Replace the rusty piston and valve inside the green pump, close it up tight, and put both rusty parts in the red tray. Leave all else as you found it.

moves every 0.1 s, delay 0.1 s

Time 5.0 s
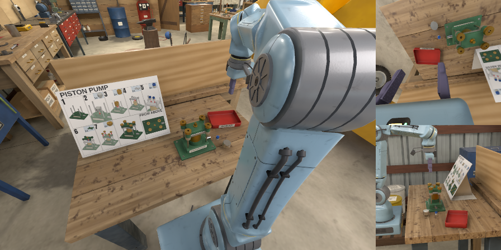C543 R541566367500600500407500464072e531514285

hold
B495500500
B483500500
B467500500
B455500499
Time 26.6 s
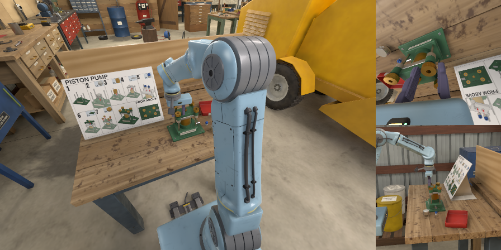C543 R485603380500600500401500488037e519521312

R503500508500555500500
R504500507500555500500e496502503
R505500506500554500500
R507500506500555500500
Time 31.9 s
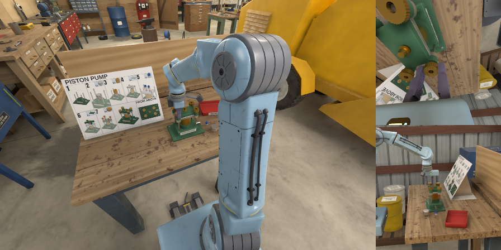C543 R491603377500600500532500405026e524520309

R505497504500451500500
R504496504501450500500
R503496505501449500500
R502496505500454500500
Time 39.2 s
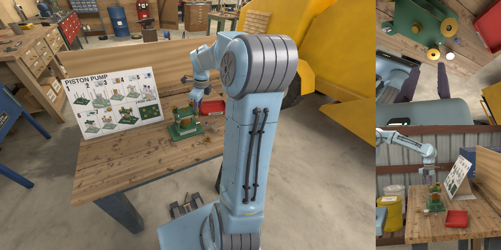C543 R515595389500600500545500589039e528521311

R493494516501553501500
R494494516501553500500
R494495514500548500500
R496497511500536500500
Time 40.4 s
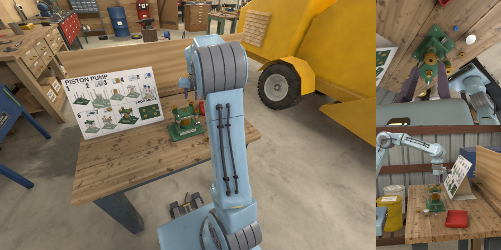C543 R510596401500600500597500475039e514526321

R500501500
hold
hold
R500503500
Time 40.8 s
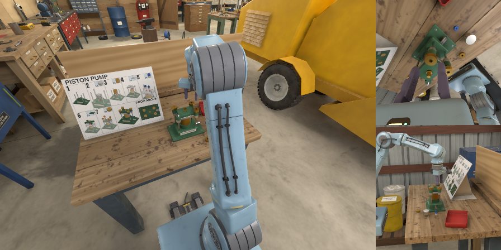C543 R510596401500600500597500475039e514526321

R501508500
R501514500
R500519500
R499516500
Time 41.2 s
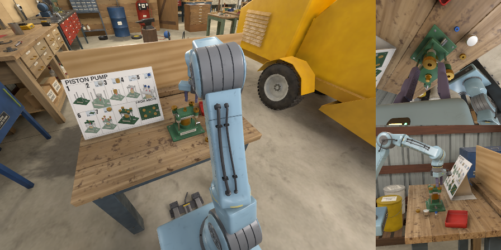C543 R510600401500600500597500475039e514527321

R497509501501500500480
R497503500
hold
R500500500
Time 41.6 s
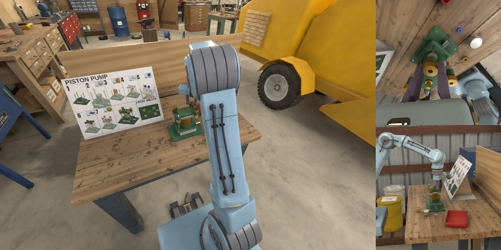C543 R509604401500600500597500475028e512528322

hold
hold
hold
R501500502499487500500
R501500504500468500500
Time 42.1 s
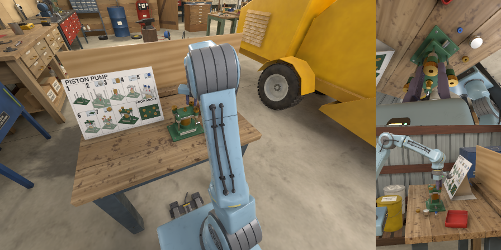C543 R509604401500600500597500475027e511528322

R500500505500455500500
R499500506500449500500
R498500506500447500500
R497500505500447500500
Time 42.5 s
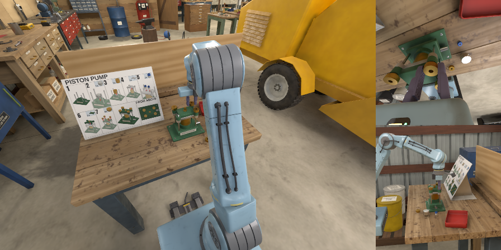C543 R509604403500600500594500535027e515528324

R496500504500446499500
R495500503500446499500
R494500502500446500500
R494500501500445500500
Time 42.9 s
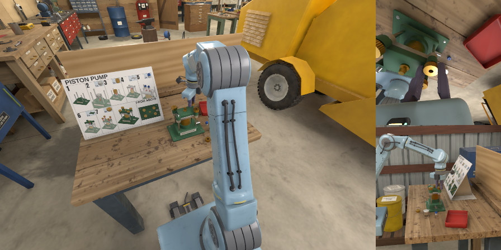C543 R508604405500600500548500588027e518529327

R494500500500443500500
R494500498500443500500
R495500497500445499500e512499501
R496500496501445499500
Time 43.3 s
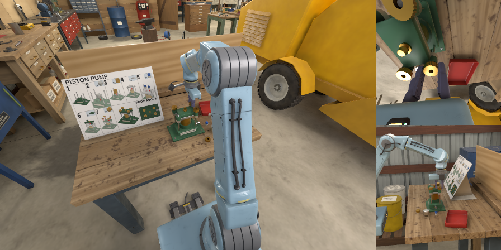C543 R505604405500600500457500590027e522529328

R497500495500446500500
R498500494500446500500
R499500494500447500500
R500500494500446499500
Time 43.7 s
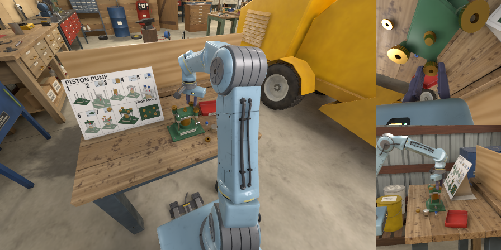C543 R503604403500600500404500530027e527529328

R502500494500446499500
R503500494500446499500
R504500495500446499500
R505500495500446499500e515501499
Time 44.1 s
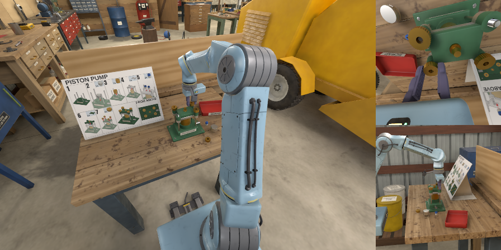C543 R503604400500600500413500451027e531528327

R506500497500447499500
R506500498500448499500
R507500499500449500500
R507500500500449500500
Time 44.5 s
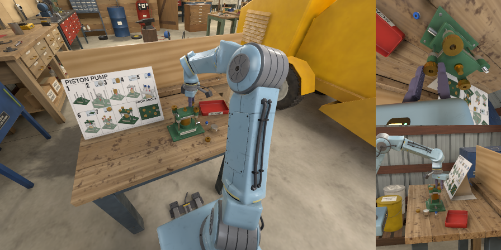C543 R505604399500600500475500403027e537529327

R506501501500449500500
R506501502500449499500
R506501503500449499500e515506506
R505500504500448500500e516508508
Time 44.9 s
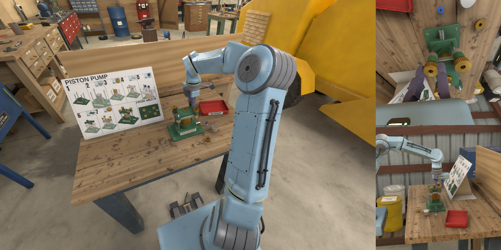C543 R508604399500600500550500413027e542530328

R504500505499448500500e514508509
R503500505500452500500e511508509
R502501505500457500500e509507508
R501501504500472500500e506505506
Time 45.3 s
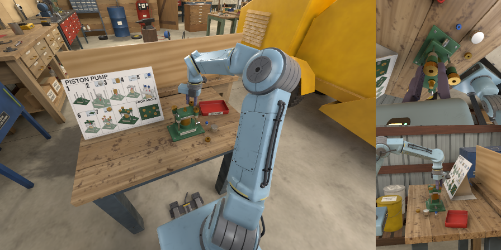C543 R509604401500600500596500472027e548533331

R501501502500489500500e502502503
hold
hold
R501501500500501499510
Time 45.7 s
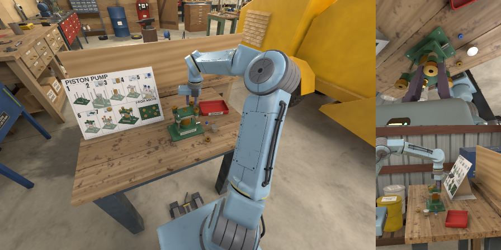C543 R509604402500600500600500497027e550534333

hold
hold
hold
R499500500500502500500
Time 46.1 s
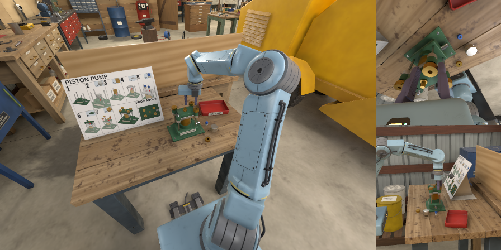C543 R510604402500600500600500497037e549534333

R501500498500511501500
R503499496500523501500
R502499494500536500500
R498500494500545500500
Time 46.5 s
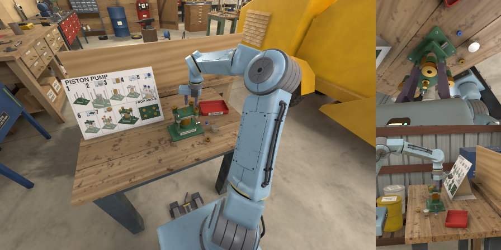C543 R510604401500600500598500479037e549533331

R495500494500549500500
R495500494500550500500e489494493
R494500495501550500500e490495494
R494500497501551500500
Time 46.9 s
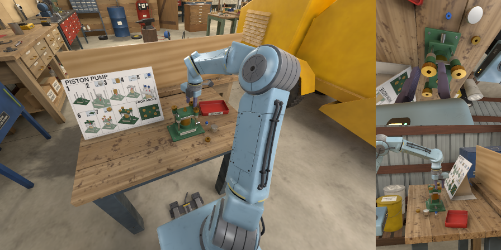C543 R509604398500600500560500420037e544530328

R492500498500552501500
R491500500500552501500
R492500501500552500500
R492499502500553500500
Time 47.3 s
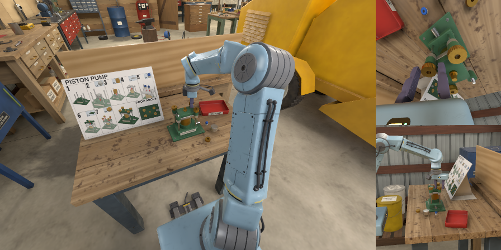C543 R506604397500600500497500400037e538528326

R494500504500552500500
R495500506500553500500
R495500507500552500500
R496500507500551500500
